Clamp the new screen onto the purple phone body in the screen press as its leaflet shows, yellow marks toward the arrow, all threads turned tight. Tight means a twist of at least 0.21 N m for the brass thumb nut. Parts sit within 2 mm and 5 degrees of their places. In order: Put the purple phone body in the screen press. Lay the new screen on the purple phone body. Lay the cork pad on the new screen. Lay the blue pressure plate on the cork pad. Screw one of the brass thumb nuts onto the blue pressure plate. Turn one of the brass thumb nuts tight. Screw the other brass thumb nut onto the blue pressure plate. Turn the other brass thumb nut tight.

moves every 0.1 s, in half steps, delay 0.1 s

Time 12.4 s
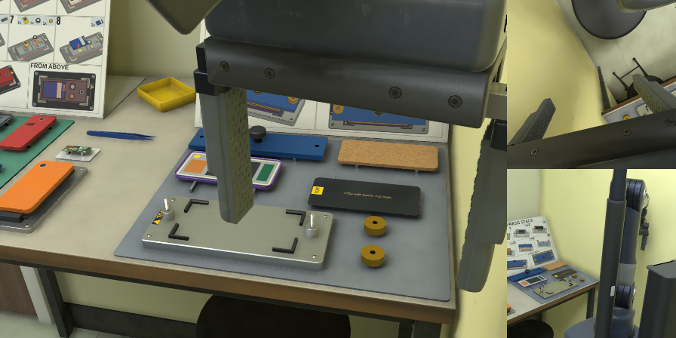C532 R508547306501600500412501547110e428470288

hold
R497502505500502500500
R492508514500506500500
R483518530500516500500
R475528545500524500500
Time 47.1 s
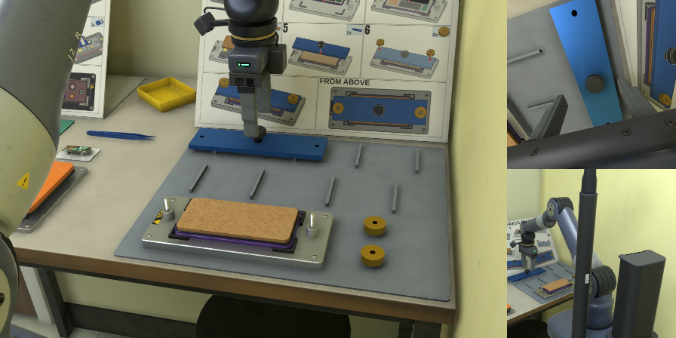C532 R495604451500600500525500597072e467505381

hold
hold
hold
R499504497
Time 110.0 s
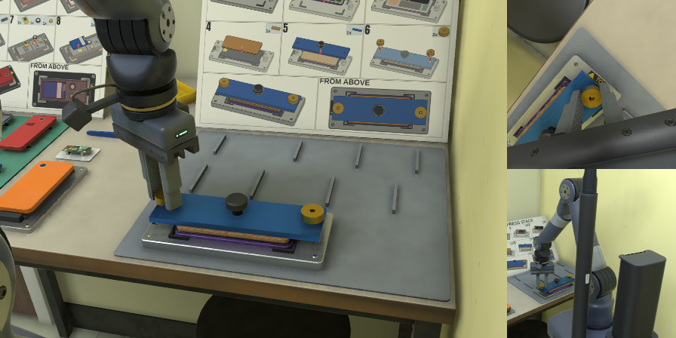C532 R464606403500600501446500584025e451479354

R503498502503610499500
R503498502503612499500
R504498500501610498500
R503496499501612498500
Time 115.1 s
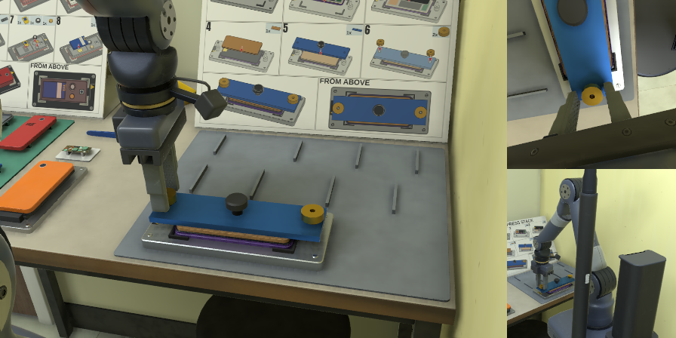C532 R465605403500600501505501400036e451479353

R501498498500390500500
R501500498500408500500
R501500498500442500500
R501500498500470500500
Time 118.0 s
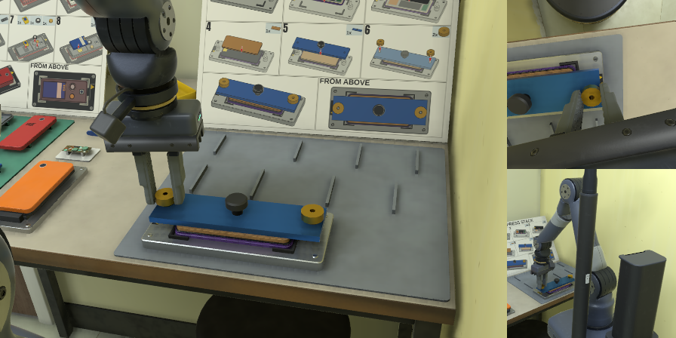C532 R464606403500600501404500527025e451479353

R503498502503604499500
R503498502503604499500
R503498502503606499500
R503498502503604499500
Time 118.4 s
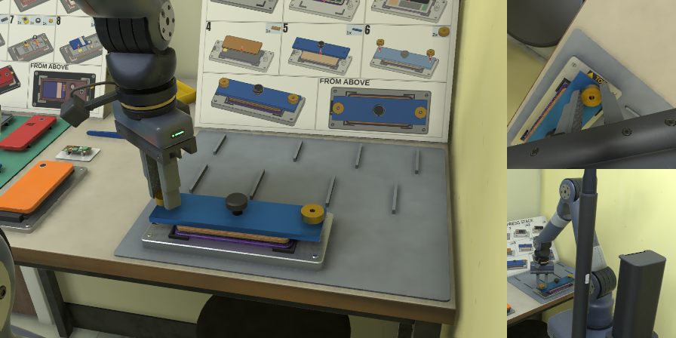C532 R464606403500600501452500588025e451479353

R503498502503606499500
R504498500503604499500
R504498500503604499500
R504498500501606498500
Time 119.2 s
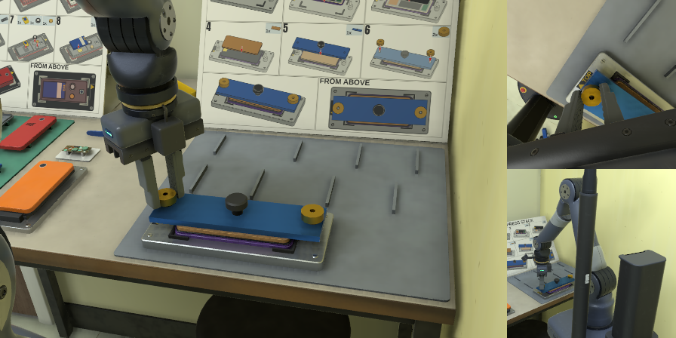C532 R464606403500600501588500547025e451479354

R504498497501582498500
R502498497501538498500
hold
hold
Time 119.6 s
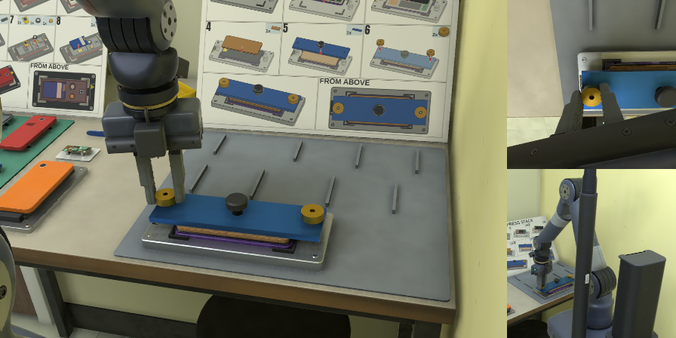C532 R465606403500600501600500501025e452479353

R501498498501500498511
hold
hold
hold
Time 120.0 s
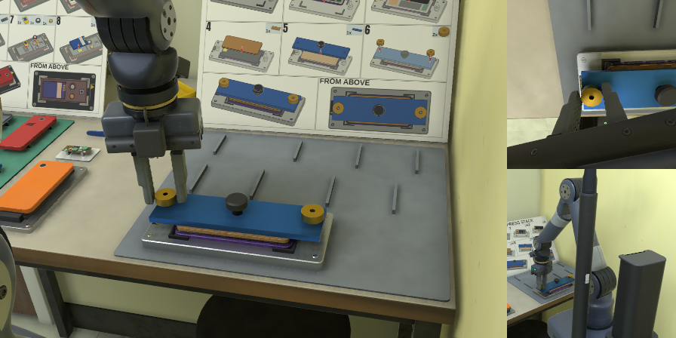C532 R465605403500600501600500501036e451479353

R501500498500492500500
R501500498500454500500
R501498498500412500500
R501498498500394500500
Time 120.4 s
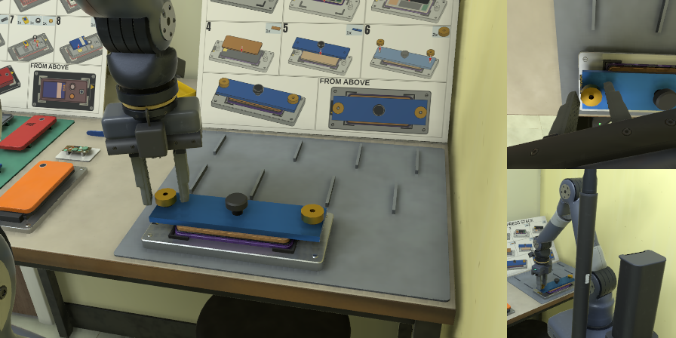C532 R465606403501600501597499525036e451479353

R501500498500392500500
R501500498498392499500
R501498498499392497500
R500498500500388500500
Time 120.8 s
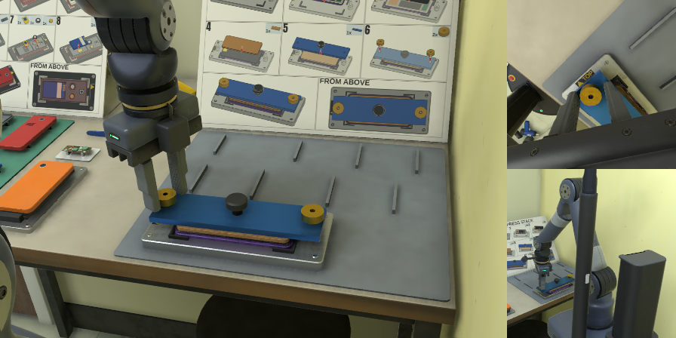C532 R465606403501600501548499588036e451479353

R501500498500390500500
R501500498500392500500
R501498498500392500500
R500498500500390500500
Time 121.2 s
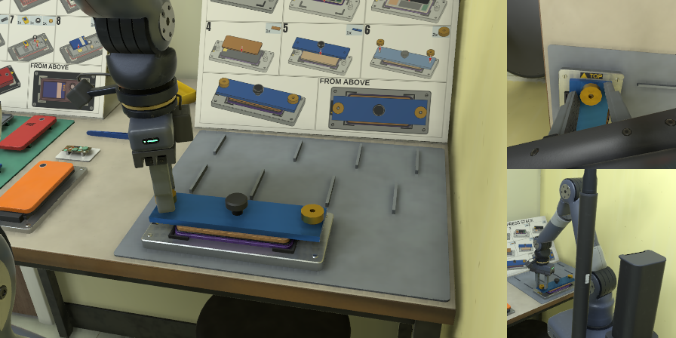C532 R465605403501600502468499595036e451479353

R500500500500390500500
R501500498500390500500
R501500498498392499500
R499498497498390499500
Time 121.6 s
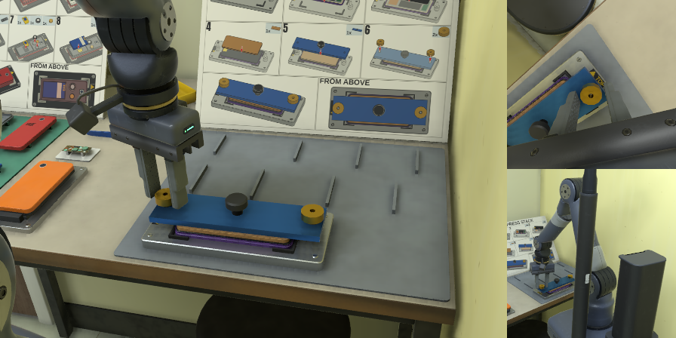C532 R465606403500600502408499540036e452479353

R498498499500390500500
R501500498500390500500
R501500498500390500500
R501498498500390500500
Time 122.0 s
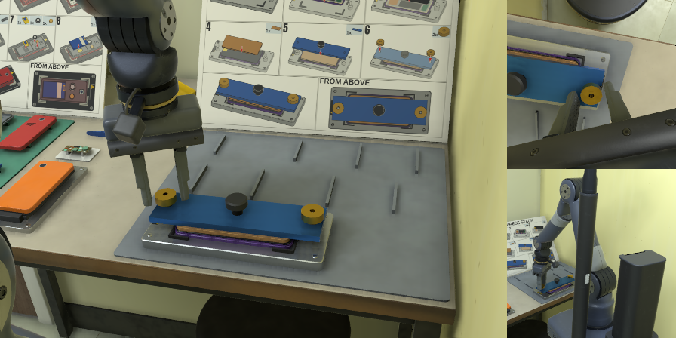C532 R465606403500600501409501459036e452479353

R501498498501392498500
R501500498501392498500
R501500498500392500500
R501500498500390500500
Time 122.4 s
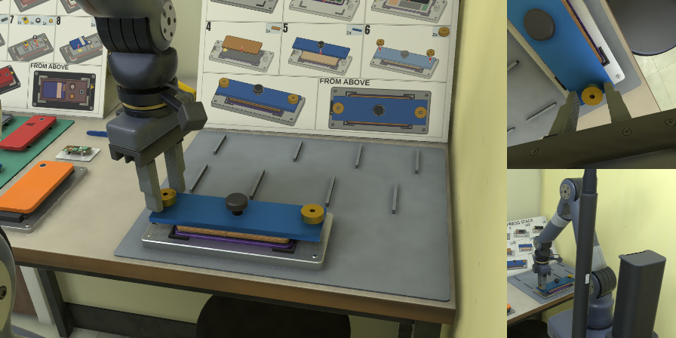C532 R465606403500600501468501405036e452479353

R501498498500390500500
R498498499498390499500
R500500500501396498500
R501502498500424500500
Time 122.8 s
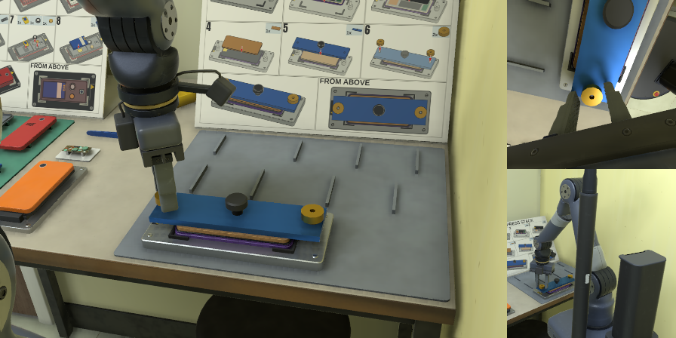C532 R465605403500600501547500412036e451479353

R502500497500456500500
R501500498500482500500
hold
hold
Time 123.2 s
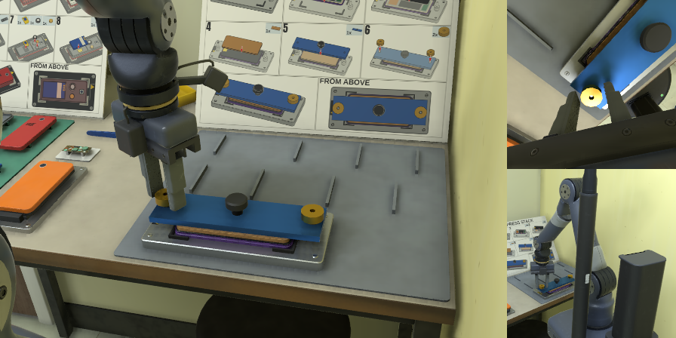C532 R465606403500600501571500430036e452480354

R499498497500500500464
hold
hold
hold
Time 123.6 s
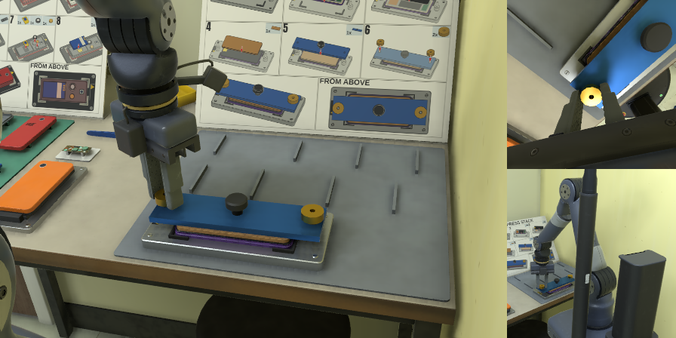C532 R465606403500600501571500430026e451479353

R501500498500508500500
R501500498500546500500
R501500498500588500500
R501500498502606501500
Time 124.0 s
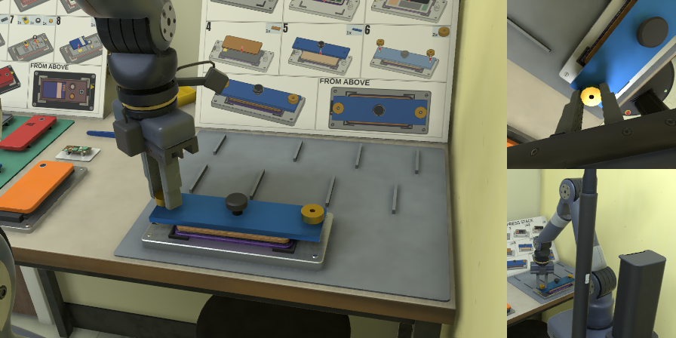C532 R465606403500600501552500415025e452479353

R501500498502610501500
R500500500502610501500
R500500500502610501500
R500500500502610501500
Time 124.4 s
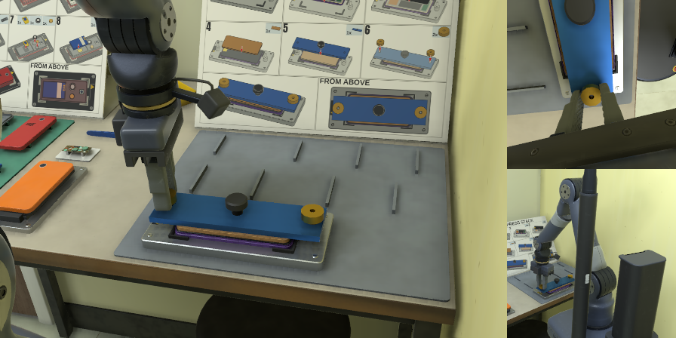C532 R465606403500600501472501404025e452479353

R500500500502610501500
R500500500502612501500
R500500500502610501500
R500500500502610501500
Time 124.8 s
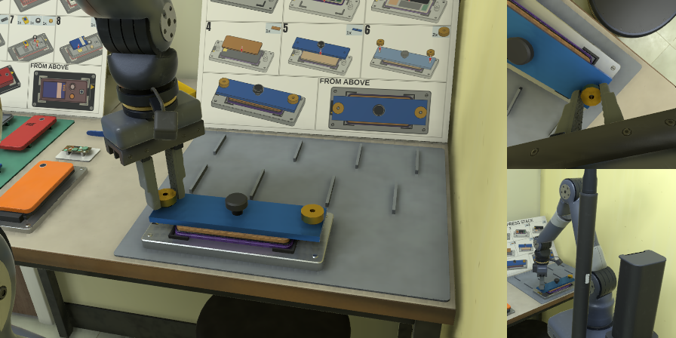C532 R465606403500600501410500456025e452479353

R500498500503610499500
R500498500503612499500
R503498499502610501500
R503498499502612501500
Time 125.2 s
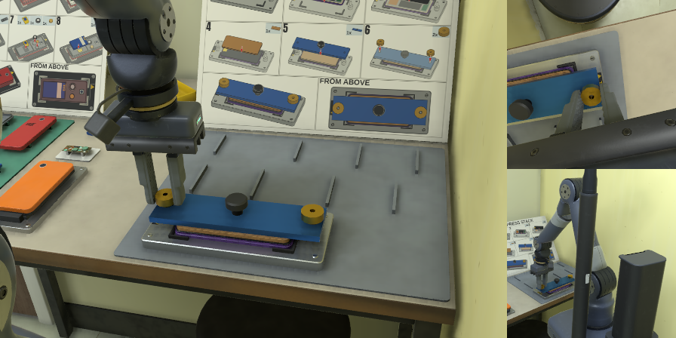C532 R465606403500600501407500537025e451479353

R502498501502612501500
R500498500502610501500
R500498500502608501500
R501498498503612499500
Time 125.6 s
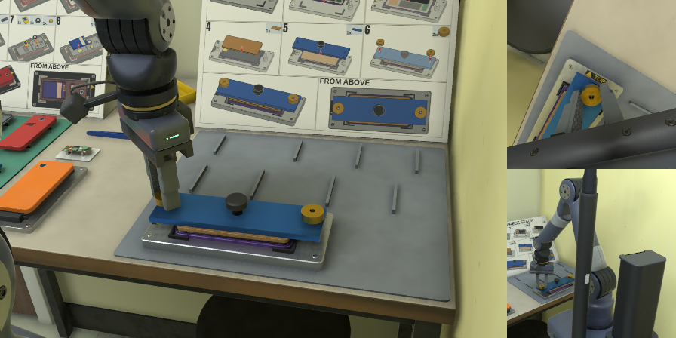C532 R465606403501600501465499594025e451479353

R503498499503610499500
R503498499502610501500
R501498498502612501500
R501498498503610499500
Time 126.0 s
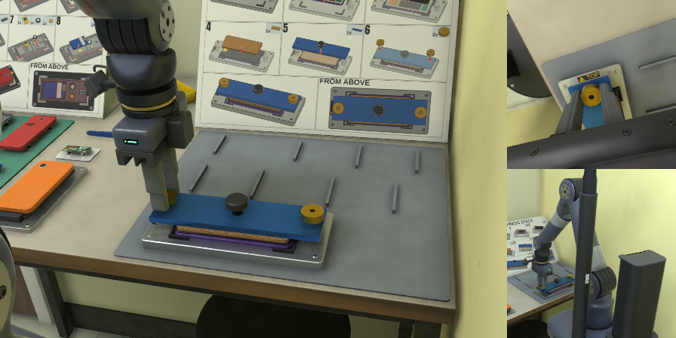C532 R465606403501600501547499588025e451479354

R501498498503610499500
R501498498502610501500
R501498498502602501500
R501498498501564498500
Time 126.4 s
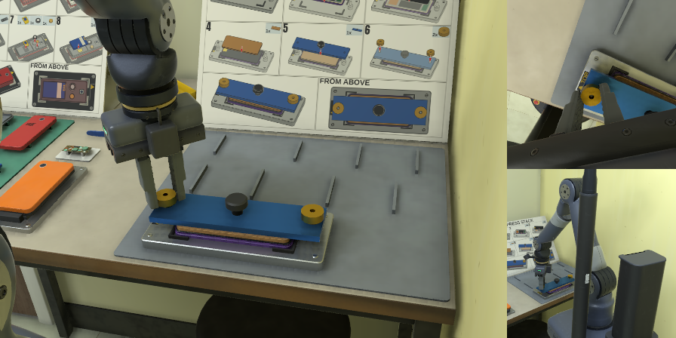C532 R465606403500600501597499526025e452479354

R501498498500524500500
hold
hold
hold
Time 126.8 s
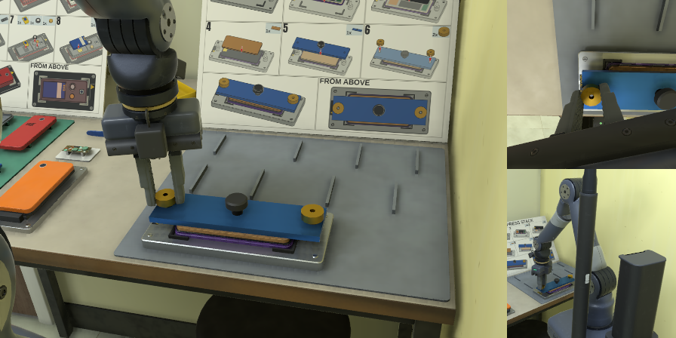C532 R465606403500600501600500507025e452480354

hold
hold
R503500499
hold
hold
R501500498501500498511
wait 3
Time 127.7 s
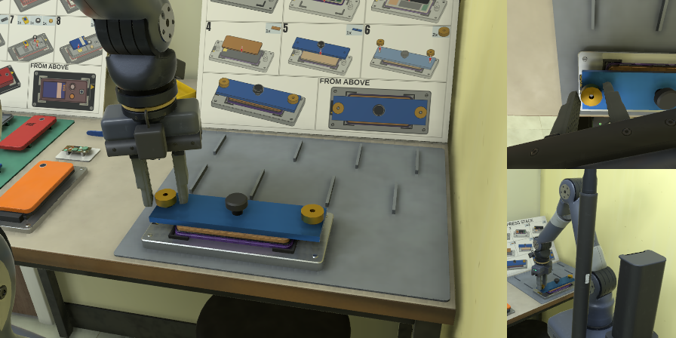C532 R465606403501600501600499507036e451479354

R501500498500476500500
R501500498500436500500
R501498498500408500500
R500498500500402500500
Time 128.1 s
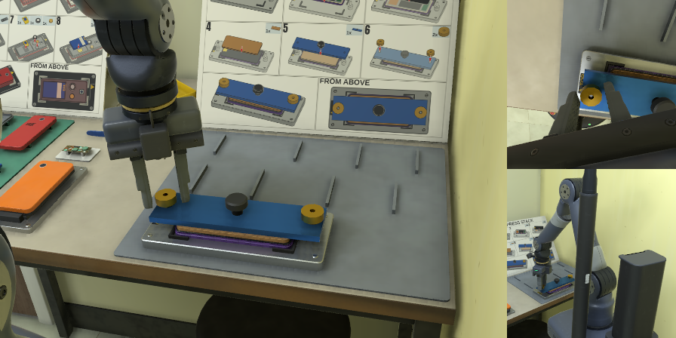C532 R465606403501600501593499537036e451479353

R500498500500400500500
R501500498500400500500
R501500498498398499500
R501500498498398499500
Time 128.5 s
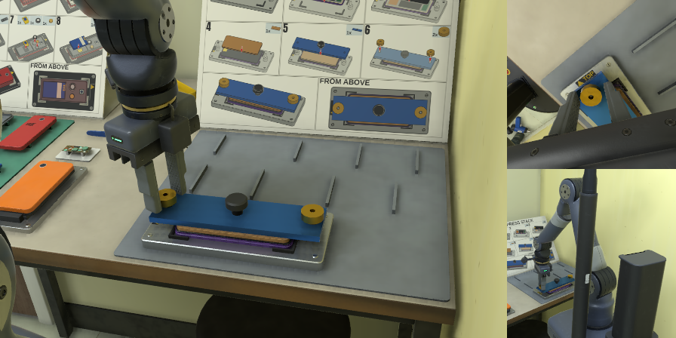C532 R465606403501600501542498591036e451479354

R500498500500400500500
R501498498500400500500
R501500498500400500500
R501500498500398500500
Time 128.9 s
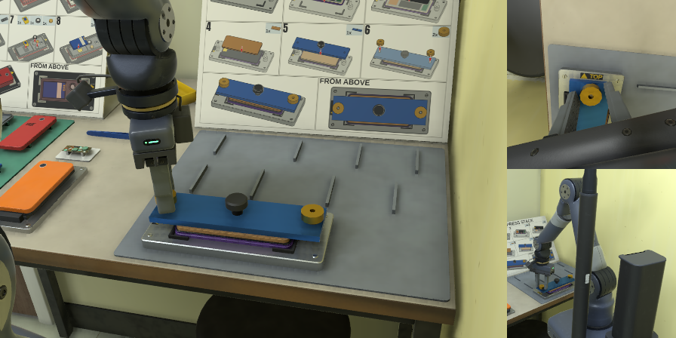C532 R465606403501600501467499594036e451479353

R501500498500400500500
R500498500500400500500
R500498500498398499500
R501498498498398499500
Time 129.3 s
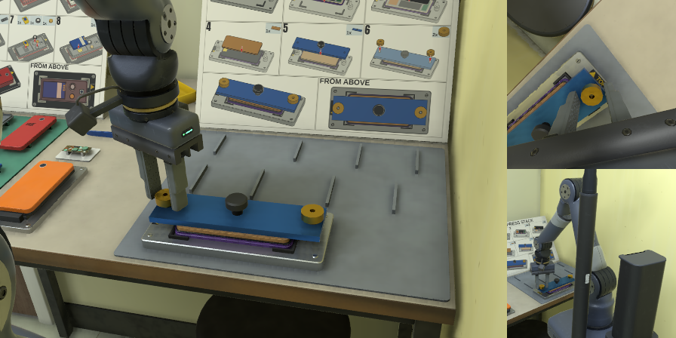C532 R465606403500600502411500546036e452479354

R499500497500398500500
R499500497500398500500
R501500498500398500500
R501498498500400500500
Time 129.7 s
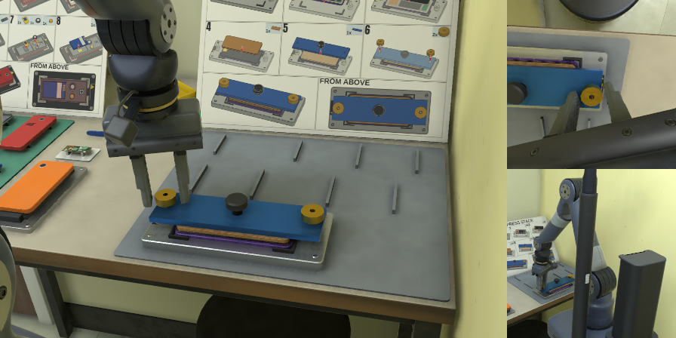C532 R465606403500600501404501472036e452480354

R501498498500416500500
R500500500500446500500
R500502500500470500500
hold
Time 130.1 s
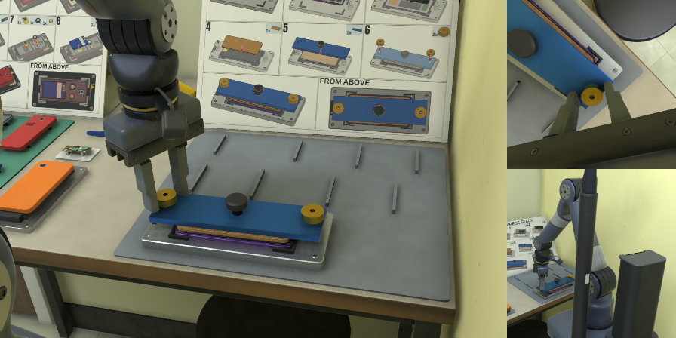C532 R465606403500600501432501427036e452480354

hold
hold
R501498498501500498464
hold
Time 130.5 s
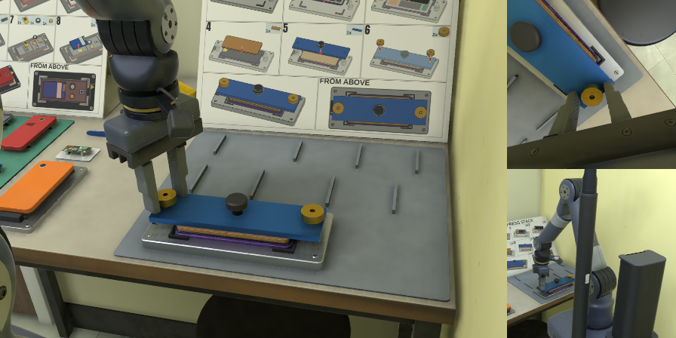C532 R465606403500600501434501425031e452480354

hold
hold
R500500500500522500500
R500500500502562501500
